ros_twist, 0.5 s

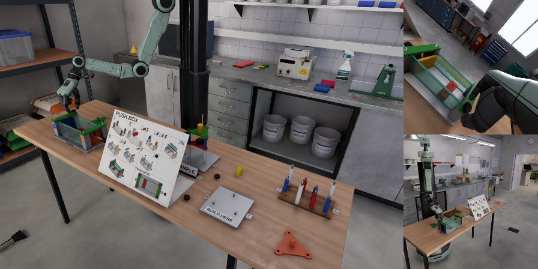R 671 -3 135, 0 0 -100, 82 57 0, 22, tips 19 27 148, 20 85 150, 8 52 89, -14 48 80. Base. Camera 735 1510 734, -46 -74 -49, -86 52 2

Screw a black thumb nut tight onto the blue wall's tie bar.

twist: {linear: {x: 0.001, y: 0.000, z: -0.012}, angular: {x: 0.00, y: 0.00, z: 0.63}}
gripper: {position: 0.022}
thumb: {thumb_x: 0.000, thumb_y: 0.000, thumb_z: 0.000}
index: {index_x: 0.000, index_y: 0.000, index_z: 0.000}
middle: {middle_x: 0.000, middle_y: 0.000, middle_z: 0.000}
ring: {ring_x: 0.000, ring_y: 0.000, ring_z: 0.000}
cmd_vel: {linear: {x: 0.000, y: 0.000}, angular: {z: 0.000}}
